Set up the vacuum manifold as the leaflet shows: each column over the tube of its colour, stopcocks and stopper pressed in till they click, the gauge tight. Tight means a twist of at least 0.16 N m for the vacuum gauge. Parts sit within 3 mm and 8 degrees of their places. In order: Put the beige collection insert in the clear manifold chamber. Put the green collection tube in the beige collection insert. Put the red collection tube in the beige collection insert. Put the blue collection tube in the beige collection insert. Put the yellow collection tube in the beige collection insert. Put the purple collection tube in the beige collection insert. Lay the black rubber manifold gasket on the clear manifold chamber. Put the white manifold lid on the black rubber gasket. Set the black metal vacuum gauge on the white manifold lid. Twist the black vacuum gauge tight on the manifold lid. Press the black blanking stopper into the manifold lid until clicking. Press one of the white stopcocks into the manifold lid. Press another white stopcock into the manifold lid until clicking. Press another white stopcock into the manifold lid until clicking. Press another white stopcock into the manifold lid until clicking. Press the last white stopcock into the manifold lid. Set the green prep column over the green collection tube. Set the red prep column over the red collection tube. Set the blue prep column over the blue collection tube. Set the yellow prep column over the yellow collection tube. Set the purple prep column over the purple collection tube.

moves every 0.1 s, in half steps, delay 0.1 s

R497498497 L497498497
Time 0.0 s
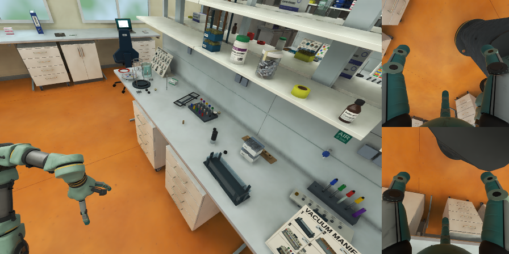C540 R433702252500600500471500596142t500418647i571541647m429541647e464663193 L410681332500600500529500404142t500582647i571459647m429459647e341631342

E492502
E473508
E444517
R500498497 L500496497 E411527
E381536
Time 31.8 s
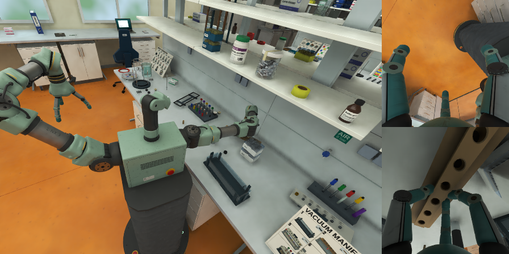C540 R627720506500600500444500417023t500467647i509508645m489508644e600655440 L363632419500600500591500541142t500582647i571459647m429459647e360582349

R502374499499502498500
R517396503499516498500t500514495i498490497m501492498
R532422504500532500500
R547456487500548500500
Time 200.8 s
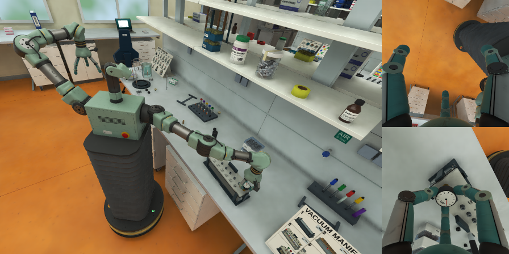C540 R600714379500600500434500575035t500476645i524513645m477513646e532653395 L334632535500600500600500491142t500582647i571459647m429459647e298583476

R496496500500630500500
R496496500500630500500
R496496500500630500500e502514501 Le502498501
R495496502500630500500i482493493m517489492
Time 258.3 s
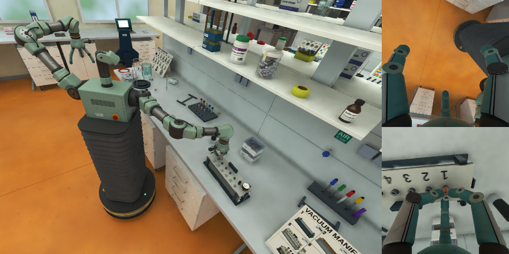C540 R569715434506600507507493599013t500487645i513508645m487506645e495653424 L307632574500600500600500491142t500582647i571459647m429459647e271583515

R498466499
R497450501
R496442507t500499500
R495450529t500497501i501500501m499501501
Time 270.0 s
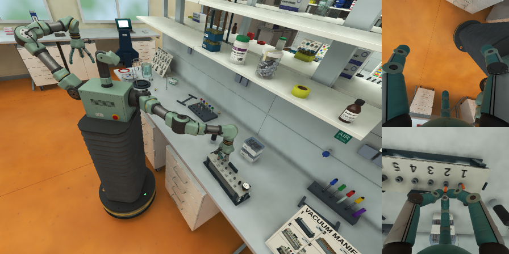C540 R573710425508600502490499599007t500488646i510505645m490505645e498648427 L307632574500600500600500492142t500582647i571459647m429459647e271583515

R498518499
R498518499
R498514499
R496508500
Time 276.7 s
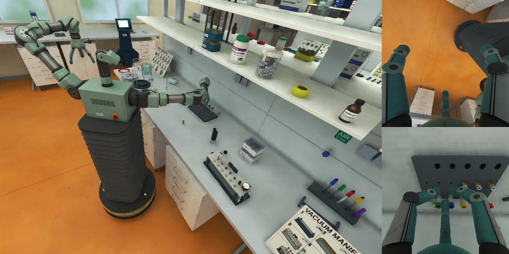C540 R552717595515599508491493599023t500480647i517510647m483510647e521658523 L307632574500600500600500491142t500582647i571459647m429459647e271583514

R486524582
R490524553502500496500
R494516522
R496504507
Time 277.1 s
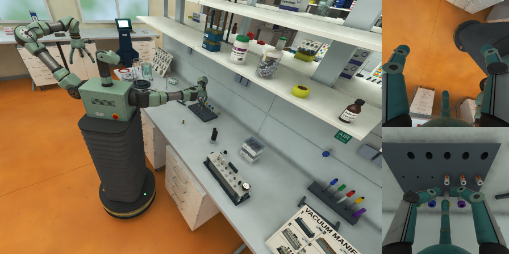C540 R550722607516598509491492599023t500480647i517510647m483510647e515661535 L307632574500600500600500491142t500582647i571459647m429459647e271583514

hold
hold
hold
hold
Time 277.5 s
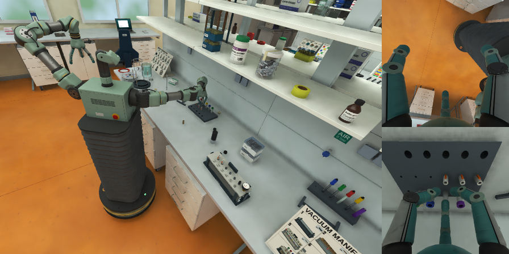C540 R550722607517598509491492599023t500480647i517510647m483510647e515661536 L307632574500600500600500491142t500582647i571459647m429459647e271583514

hold
hold
R495496496
hold
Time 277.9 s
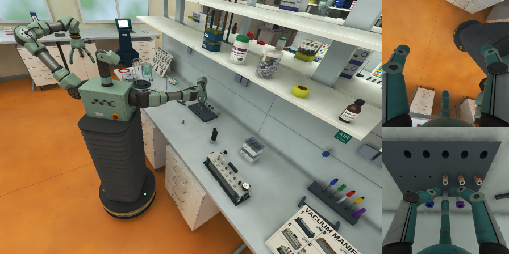C540 R550722607517598509491492599023t500480647i517510647m483510647e515661535 L307632574500600500600500491142t500582647i571459647m429459647e271583514

hold
hold
R497514496
R497530496
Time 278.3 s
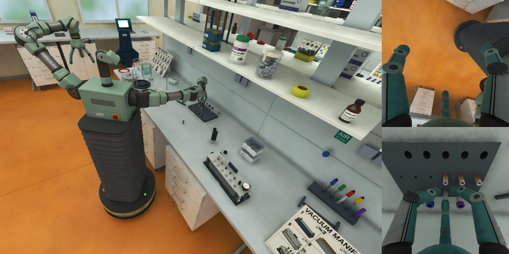C540 R550722607517598509491492599023t500480647i517510647m483510647e515661535 L307632574500600500600500491142t500582647i571459647m429459647e271583514

R497542496
R498540499t500501499i498499499m502499499
R498540499t500501500i499500500m501500500e492514512
R496538498t500501500i499500500
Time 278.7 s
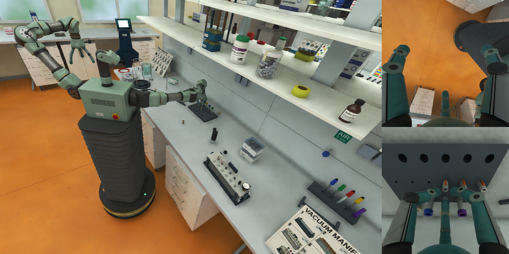C540 R550730607516598509491492599021t500481646i516509647m484509646e515664536 L307632574500600500600500491142t500582647i571459647m429459647e271583514

R496528498
R497518496
hold
hold
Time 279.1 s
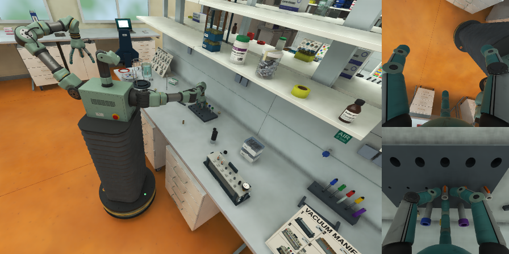C540 R550735607517598509491492599021t500481646i516509647m484510647e514666536 L307632574500600500600500492142t500582647i571459647m429459647e271583514

hold
Rt500504500i496497500m504497500
Rt500505500i495497500
Rt500505500i495497500m505497500
Rt500505500i496498499m505497499
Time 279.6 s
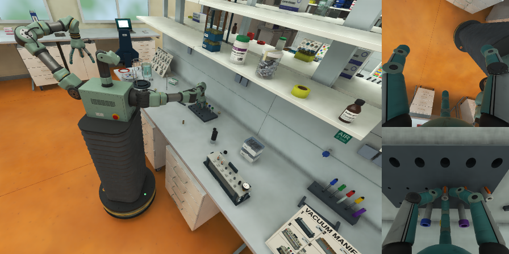C540 R550735607517598509491492599013t500485647i513507647m487507647e514666536 L307632574500600500600500491142t500582647i571459647m429459647e271583514

Rt500503498i495497497m505497497
Rt500506497i491495495m508495495
Rt500508495i489493493m511494493
Rm510494494
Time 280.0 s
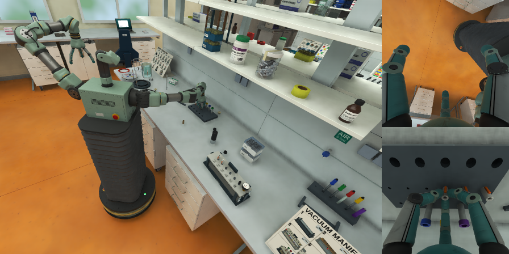C540 R550735607517598509491492599009t500487646i511506646m489506646e514666536 L307632574500600500600500491142t500582647i571459647m429459647e271583514

Ri490494494
hold
Rt500506497i493496496m506496496
hold
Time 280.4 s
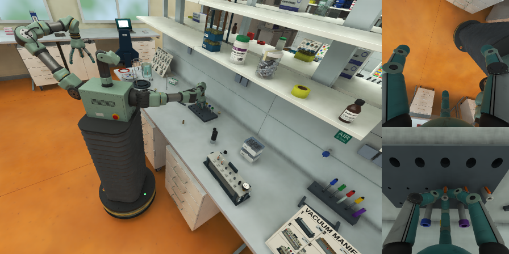C540 R550735607517598509491492599009t500487646i510506646m489506646e514666536 L307632574500600500600500491142t500582647i571459647m429459647e271583514

Rt500508496i491494495m509494495
R498482499t500513493i484490489m516490490
R497466496t500516491i480487486m520488487
R498448495
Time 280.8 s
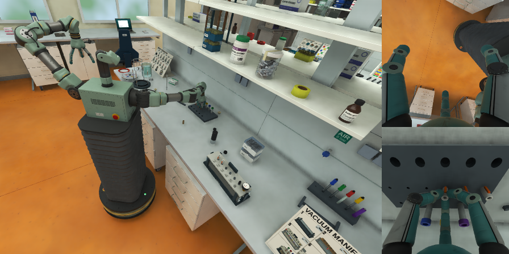C540 R550733607517598509491492599007t500487646i509506645m490506645e515665536 L307632574500600500600500491142t500582647i571459647m429459647e271583514

R498442486t500517491
R498446459
R498456423499502502500
R498464390
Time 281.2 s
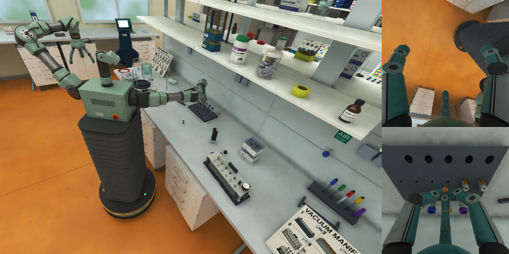C540 R550724601517598509491492599007t500487646i509506645m490506645e519660528 L307632574500600500600500491142t500582647i571459647m429459647e271583514

R499470370t500518489i480487485m520487486
R501472358499502502500t500520488i478485483m522486484
R501474349t500523486i475484480m525484481
R501474344498502504500t500523485i474483478m526484479
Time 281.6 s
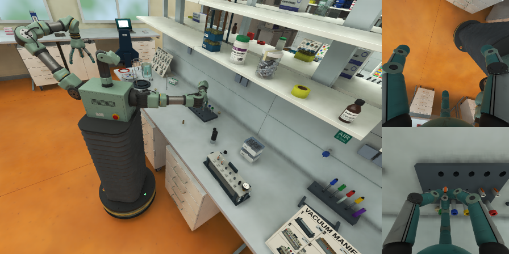C540 R551720577516598509492492599007t500487646i509506645m491506645e526657503 L307631574500600500600500491142t500582647i571459647m429459647e271583514

R502474343498502504500
R503476343498502504500m525484480
R506476343498502504500
R508474343498502504500e473480364
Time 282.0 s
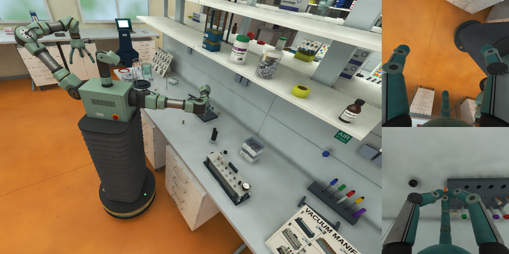C540 R552716550515599508493493600006t500488645i509506645m491506645e525652477 L307632574500600500600500492142t500582647i571459647m429459647e271583514

R511474343t500518489i480485485m519486486
R512476343498502504500t500517491i483486487m517487488
R517476343
R519476344498504504500
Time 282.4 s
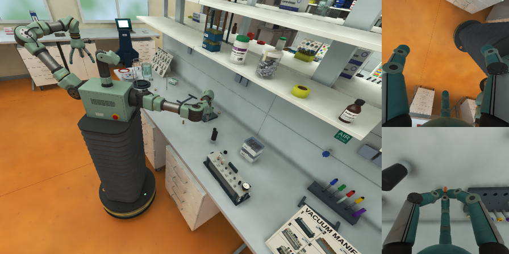C540 R554712522513599508495493600007t500487646i509505645m491505645e517648454 L307632574500600500600500491142t500582647i571459647m429459647e271583514

R520474345e440480399
R520474345e439486407
R523474344499502502500e440484419
R526474343e441484429
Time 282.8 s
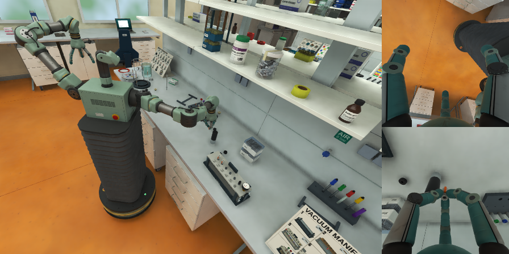C540 R558708495512599507496493600007t500487646i510505645m490505645e507645437 L307632574500600500600500491142t500582647i571459647m429459647e271583514

R529476345499502502500
R531476346499502502500
R533474347497502501500
R535474348497502501500t500518489m516488488
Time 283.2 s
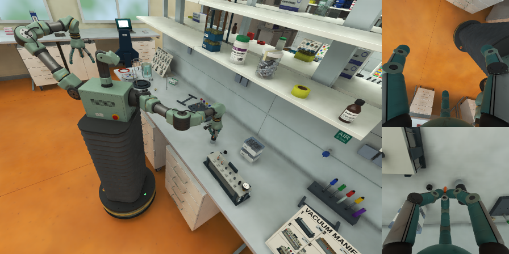C540 R564704468511599507497494600007t500487646i510505645m490505645e498642428 L307632574500600500600500491142t500582647i571459647m429459647e271583515

R537474349497502501500e482484487
R538476349e493490496
R537478353499502502500e509494509
R538480360497502501500t500519488i482486486m518487487e521498521
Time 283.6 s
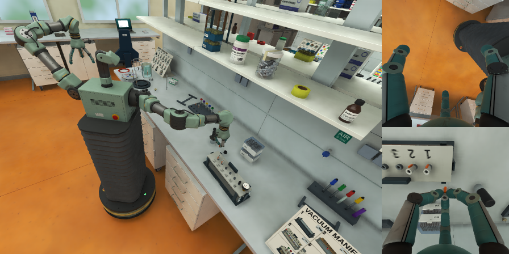C540 R571700441510599506499494600007t500487646i509505645m490505645e496639426 L307632574500600500600500491142t500582647i571459647m429459647e271583515

R535482370497502501500t500523486i478483482m522484483e539504535
R531488391497502501500t500525484i475482479m524483480
R524494411
R517506435
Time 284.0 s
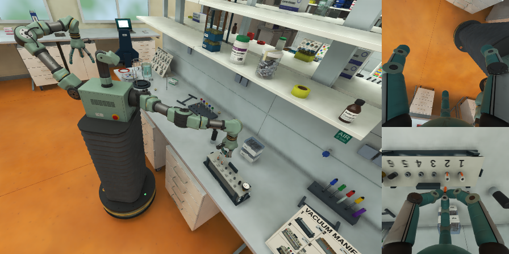C540 R577699421509599505500495600006t500487645i509505645m491505645e503641434 L307631574500600500600500491142t500582647i571459647m429459647e271583515

R510526458t500523485i477483481m522484482
R503542479t500521487i480484484m520485485
R499548493t500518490i484486488m515487489
R497540496
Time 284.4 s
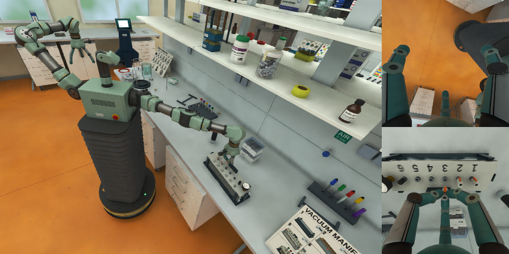C540 R579705416509599505500495600007t500487645i509505645m490505645e508647438 L307632574500600500600500491142t500582647i571459647m429459647e271583515

R497522496
R498508499
hold
hold
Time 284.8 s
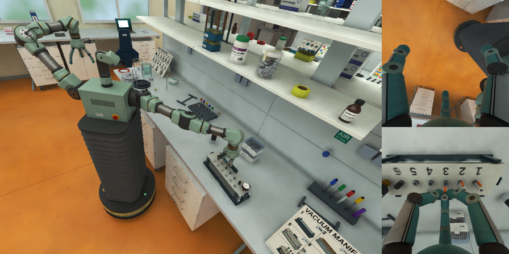C540 R579708416509599505500495600007t500487646i510505645m490505645e507648437 L307632574500600500600500491142t500582647i571459647m429459647e271583515

hold
R497498501498496499500
R497500501496488500500t500519489i484486488
R496500503496484500500
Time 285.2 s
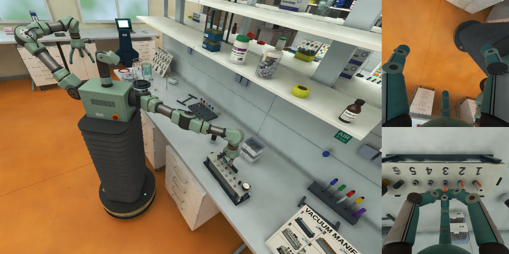C540 R579708416509600504497496600007t500487646i510505645m490505645e507648437 L307632574500600500600500491142t500582647i571459647m429459647e271583515

R498502504496484500500
R498504504498488499500
R499508502
R497510501500498500500
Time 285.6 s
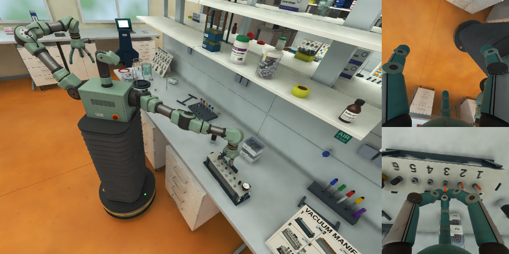C540 R579710416509600503489498599007t500487646i510505645m490505645e507648436 L307632574500600500600500491142t500582647i571459647m429459647e271583515

R498514499
R497518501
R498518499
R498514499t500520488
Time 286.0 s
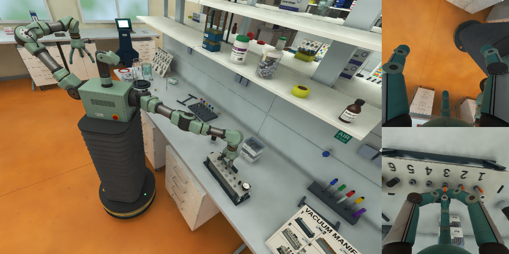C540 R579713416508600503490498599007t500487646i510505645m490505645e507650436 L307632574500600500600500491142t500582647i571459647m429459647e271583515

R496508498
hold
hold
R498498499
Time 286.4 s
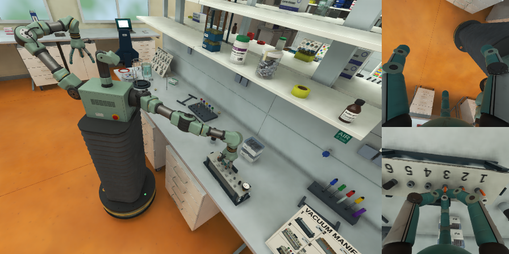C540 R579714416509600503489498599007t500487646i510505645m490505645e507651436 L307632574500600500600500491142t500582647i571459647m429459647e271583515

hold
hold
R497500501i485486488m514487490
R497504501
